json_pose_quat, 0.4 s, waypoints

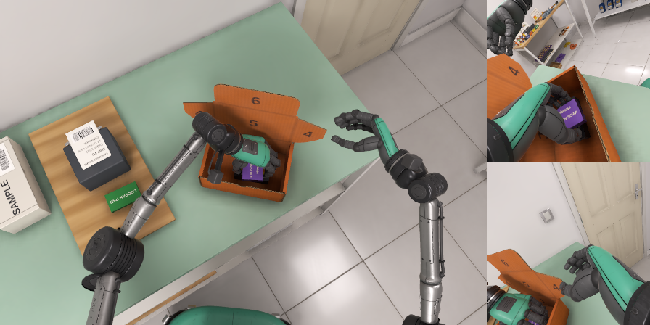R 642 -199 197, 19 88 -44, 98 -15 13, 27, tips 14 26 124, 21 68 125, 3 68 125, -13 69 122, -27 71 109. L 576 -15 48, -5 0 -100, -5 100 0, 63, tips 15 -8 125, 21 -85 125, 4 -88 125, -12 -86 122, -28 -88 109. Base. Camera 256 0 962, 35 1 -94, 9 -100 2
{"right": {"position": [0.642, -0.199, 0.197], "rotation": [0.303, -0.620, -0.578, -0.435], "gripper": 0.027, "thumb": [0.014, 0.026, 0.124], "index": [0.021, 0.068, 0.125], "middle": [0.003, 0.068, 0.125], "ring": [-0.013, 0.069, 0.122], "little": [-0.027, 0.071, 0.109]}, "left": {"position": [0.576, -0.015, 0.048], "rotation": [0.025, 0.026, -0.999, -0.002], "gripper": 0.063, "thumb": [0.015, -0.008, 0.125], "index": [0.021, -0.085, 0.125], "middle": [0.004, -0.088, 0.125], "ring": [-0.012, -0.086, 0.122], "little": [-0.028, -0.088, 0.109]}, "base": [0.000, 0.000, 0.000]}

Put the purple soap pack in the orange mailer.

{"right": {"position": [0.643, -0.199, 0.197], "ring": [-0.013, 0.069, 0.121], "little": [-0.027, 0.070, 0.109]}, "left": {"position": [0.576, -0.010, 0.061], "rotation": [0.026, 0.026, -0.999, -0.004], "gripper": 0.065, "middle": [0.004, -0.089, 0.126]}}
